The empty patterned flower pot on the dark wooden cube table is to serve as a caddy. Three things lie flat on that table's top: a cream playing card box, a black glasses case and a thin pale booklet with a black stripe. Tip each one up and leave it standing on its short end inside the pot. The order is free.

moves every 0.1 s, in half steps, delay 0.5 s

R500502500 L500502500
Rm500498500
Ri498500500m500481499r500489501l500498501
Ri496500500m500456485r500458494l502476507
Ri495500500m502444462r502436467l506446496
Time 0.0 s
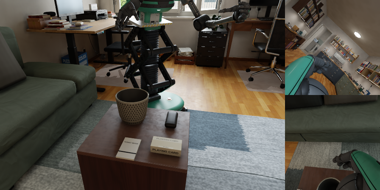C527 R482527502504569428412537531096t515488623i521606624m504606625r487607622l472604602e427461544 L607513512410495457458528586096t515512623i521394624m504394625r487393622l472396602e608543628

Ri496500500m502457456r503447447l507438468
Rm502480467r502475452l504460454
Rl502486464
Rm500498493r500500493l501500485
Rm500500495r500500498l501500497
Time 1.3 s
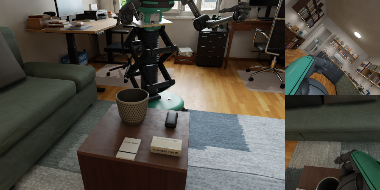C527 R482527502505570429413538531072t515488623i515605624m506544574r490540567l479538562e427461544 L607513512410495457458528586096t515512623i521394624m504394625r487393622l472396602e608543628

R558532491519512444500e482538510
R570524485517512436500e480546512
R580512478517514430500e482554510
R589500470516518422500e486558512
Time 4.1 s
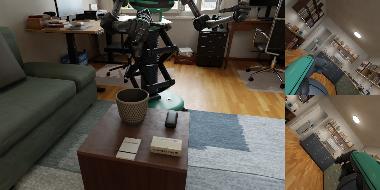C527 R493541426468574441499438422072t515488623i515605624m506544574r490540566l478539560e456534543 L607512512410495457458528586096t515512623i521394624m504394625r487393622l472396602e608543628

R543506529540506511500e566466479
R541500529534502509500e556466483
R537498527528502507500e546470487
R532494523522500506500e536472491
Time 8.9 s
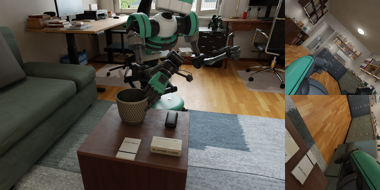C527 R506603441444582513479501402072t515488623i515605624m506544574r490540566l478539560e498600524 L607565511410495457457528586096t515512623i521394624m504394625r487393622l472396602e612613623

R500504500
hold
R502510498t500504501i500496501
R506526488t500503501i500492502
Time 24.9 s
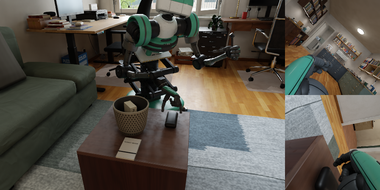C527 R540644488488582444598500479059t515496624i515597625m507544574r490540566l479539559e467617580 L607564512410495457457528586096t515512623i521394624m504394625r487393622l472396602e612615623

hold
Ri500495500
Rt500505500i500495500
Rt499506500i500495500
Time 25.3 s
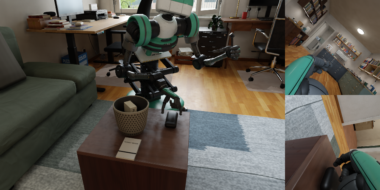C527 R540646489488582444598500479059t515496624i515597625m507544574r490540566l479539559e467617581 L607564512410495457457528586096t515512623i521394624m504394625r487393622l472396602e612615623

Ri500495500
Rt500505500i500495500
Rt500505500i500495500
Ri500495500
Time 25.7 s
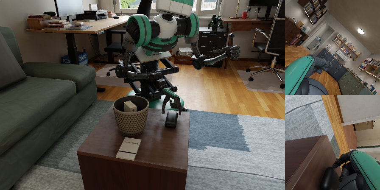C527 R540646489488582444598500479050t516502624i515592625m507544574r490540566l479539559e467617581 L607564512410495457457528586096t515512623i521394624m504394625r487393622l472396602e612615623

Rt500504500i500495500
Rt500504500i500495500
Rt500499500i499500500
Rt500503500i500496500r500500499
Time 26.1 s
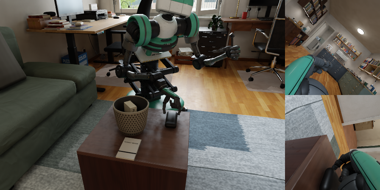C527 R540646489488582444598500479041t515508624i515585625m507544574r490540566l479539559e467617581 L607564512410495457457528586096t515512623i521394624m504394625r487393622l472396602e612615623

Rt501505500i501494500m500500497r500500497l500500497
Rt501506500
Rt501507500i501494500m500500497r500500497
R500502500i500494499m500500497r500500497l501500498
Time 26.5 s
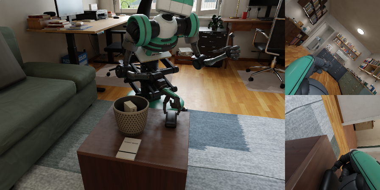C527 R540646489488582444598500479036t515511624i515581625m507544574r490540566l479539559e467617581 L607564512410495457457528586096t515512623i521394624m504394625r487393622l472396602e612615623

Rm500500497l501501498
Rm500500497r500500497l501501498
R500494498
R500480496t500505500m500500498r500501498l500500499
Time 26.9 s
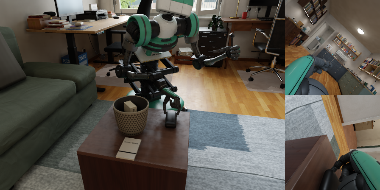C527 R540646489488582444598500479035t515512624i515580626m507544571r490540563l479540557e467617581 L607564512410495457457528586096t515512623i521394624m504394625r487393622l472396602e612615623

R498460492i501495500
R496444490
R492432480500504500500r500501500e515506468
R487428468498510500500m500500501e525510461
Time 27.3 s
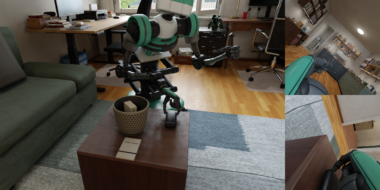C527 R540646488488582444598500479035t515512625i515580625m507544568r490540561l479540555e467617581 L607564512410495457457528586096t515512623i521394624m504394625r487393622l472396602e612615623

R481430456498516500500e531510451
R477436448496518502500e531508445
R475438441496522502500
R473442439496522502500
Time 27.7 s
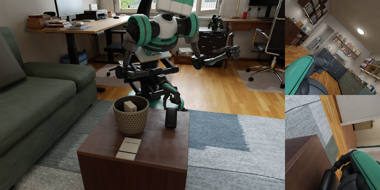C527 R540636487488582444598500478035t515512625i516580625m507544566r490541559l479540554e467617578 L607564512410495457457528586096t515512623i521394624m504394625r487393622l472396602e612615623

R473444439494522504500
R475446441494522504500
R477450446496522502500
R481458454496518502500
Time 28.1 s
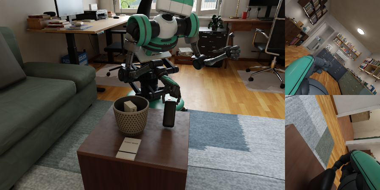C527 R536623478482581444595500469035t515512625i516580625m507544567r490542559l479540554e472619569 L607564512410495457457528586096t515512623i521394624m504394625r487393622l472396602e612615623

R487472470496512502500
R494488488
hold
hold
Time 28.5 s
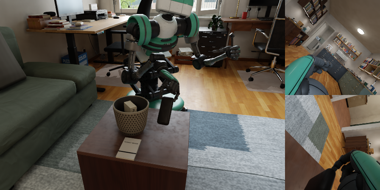C527 R530610464470578445588500453035t515512625i516580625m507544567r490542559l479540554e479619556 L607564512410495457457528586096t515512623i521394624m504394625r487393622l472396602e612615623

R504478504506504496500
R506452506512510492500
R506426508518516486500
R504418510520518484500
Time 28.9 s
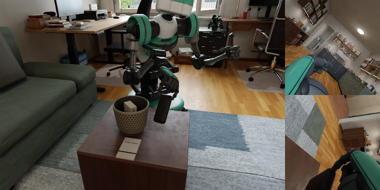C527 R528605459466577446584500446035t515512625i516580625m507544567r490542559l479540554e482617549 L607564512410495457457528586096t515512623i521394624m504394625r487393622l472396602e612615623

R494416512522520480500e540454417
R482424512524520481500e530452425
R464440507522520480500e499454436
R454454507518518480500e423450438
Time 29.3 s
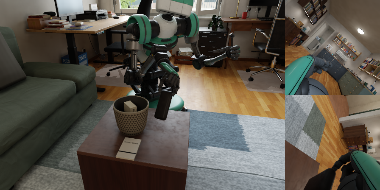C527 R528600460466580450582500443035t515512625i516580625m507544567r490542559l479540554e485616545 L607564512410495457457528586096t515512623i521394624m504394625r487393622l472396602e612615623

R434470507518518480500e373450453
R410482506518520478500e374458479
R398492506518520478500e406476506
R400502506514518480500e430490517
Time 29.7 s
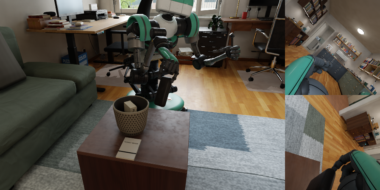C527 R526582463472591471572500431035t515512625i516580625m507544567r490542559l479540554e494608531 L607564512410495457457528586096t515512623i521394624m504394625r487393622l472396602e612615623

R414504504512516482500e446494519
R430506503510512486500e454494517
R452502503506508492500e466490511
R476502501e482492504
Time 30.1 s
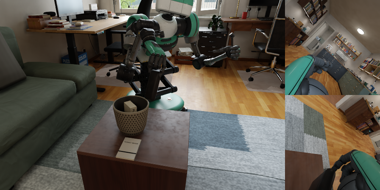C527 R511576464482597486561500421035t515512625i516580625m507544567r490542559l479540554e475600523 L607564512410495457457528586096t515512623i521394624m504394625r487393622l472396602e612615623

hold
hold
hold
R502506502504500494500e498496498
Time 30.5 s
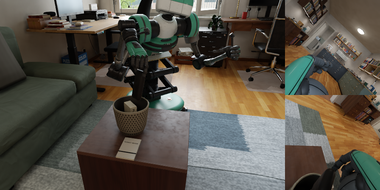C527 R495577465493600496553500415035t515512625i516580625m507544567r490542559l479540554e463599527 L607564512410495457457528586096t515512623i521394624m504394625r487393622l472396602e612615623

R502508502506500488500e494498502
R502512502510500482500e488498506
R502516504510500480500e482498510
R502536504508500484500e471504527
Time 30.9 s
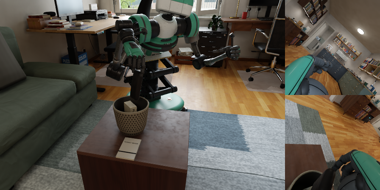C527 R494577465493600496552500415035t515512625i516580625m507544567r490542559l479540554e460598528 L607565512410495457457528586096t515512623i521394624m504394625r487393622l472396602e612615623

R500556502506500490500e463508543
R500570502e457506551
R498574500e469510551
R498576500e489520548
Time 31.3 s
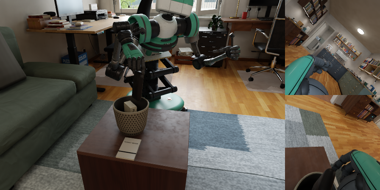C527 R494578466502600502552500415035t515512625i516580625m507544567r490542559l479540554e459599529 L607565512410495457457528586096t515512623i521394624m504394625r487393622l472396602e612615623

R498576500e503524542
R498576500500502500500
R498572500
R498558500
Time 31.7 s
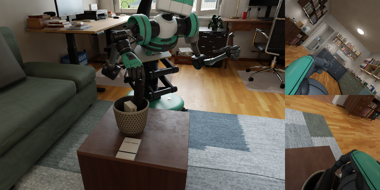C527 R495590466508599506552501415035t515512625i516580625m507544567r490542559l479540554e452600537 L607564512410495457457528586096t515512623i521394624m504394625r487393622l472396602e612615623

R500544500
R500524500
R500510500
hold
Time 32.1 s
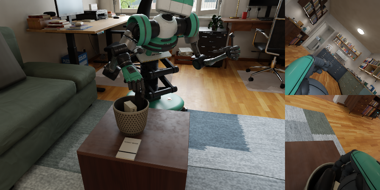C527 R494605466509599506552501415035t515512625i516580625m507544567r490542559l479540554e451605547 L607565512410495457457528586096t515512623i521394624m504394625r487393622l472396602e612615623

hold
R500504500
R500508500
R498512502
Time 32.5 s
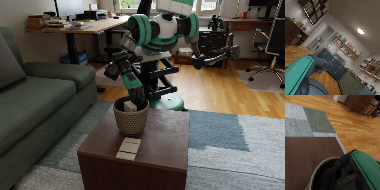C527 R494613466509599506552500415035t515512625i516580625m507544567r490542559l479540554e452607552 L607564512410495457457528586096t515512623i521394624m504394625r487393622l472396602e612615623

R498514502
R500514500
R500502500
hold
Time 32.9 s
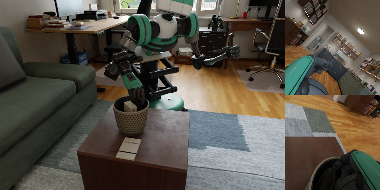C527 R494613466509599506552500415035t515512625i516580625m507544567r490542559l479540554e452607552 L607564512410495457457528586096t515512623i521394624m504394625r487393622l472396602e612615623

hold
hold
hold
hold
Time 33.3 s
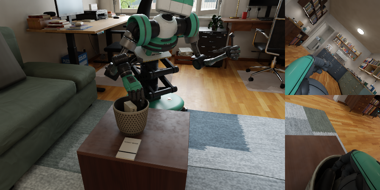C527 R494616466509599506552500415035t515512625i516580625m507544567r490542559l479540554e452608554 L607564512410495457457528586096t515512623i521394624m504394625r487393622l472396602e612615623

Rt501505500i500496500r500500501
Rt501502500i500498500
Rt500499500i501500500r500500499
Ri500501500r500500499
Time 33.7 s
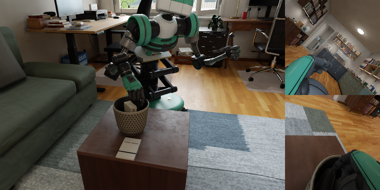C527 R494615466509599506552500415035t515512625i516580625m507544567r490542559l479540554e452608553 L607564512410495457457528586096t515512623i521394624m504394625r487393622l472396602e612615623

Rt499498500i500502500
Rt500498500i500502500
Rt500496500i500503500
Rt500495500i500506500m500500503r500500502l500500502
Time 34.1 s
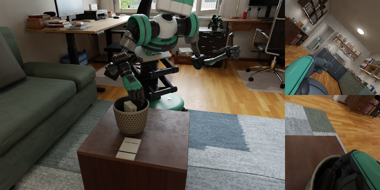C527 R494615466509599506552500415036t516512625i516581626m507544567r490542560l479540554e452608553 L607564512410495457457528586096t515512623i521394624m504394625r487393622l472396602e612615623

Ri499505500m500500505r500500503l500498503
Rm500500505r500500504
Rm500500504r499500503l501499503
hold
